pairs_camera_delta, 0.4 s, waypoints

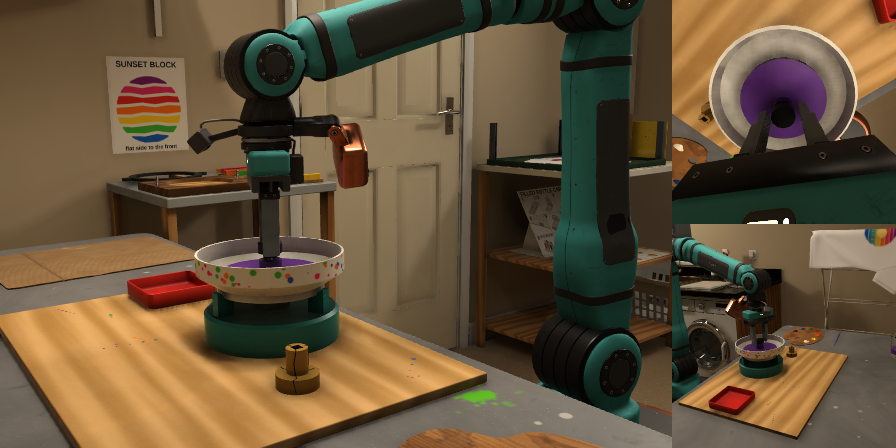R -86 24 897, 2 98 18, -17 -17 97, 41. Camera 316, -2 -98 -18

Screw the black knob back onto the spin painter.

position x=+0 y=-1 z=+0 rotation rx=+0.1 ry=-0.1 rz=+0.0 grip=-14
